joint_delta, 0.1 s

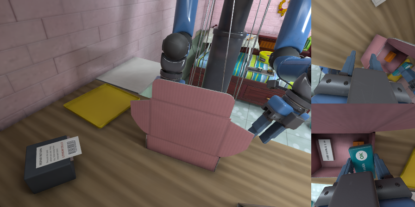R joints -9 11 100 -2 -102 -1, 530 -153 918, 17 -1 -99, 16 -99 4, 56. L joints 1 11 100 21 -101 27, 529 141 930, 15 -36 -92, 33 -86 38, 40. Torso joints 743. Base. Camera 992 -31 1300, -77 -26 -58, -35 93 5

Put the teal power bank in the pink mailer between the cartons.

R442539445496502620497 B500500500
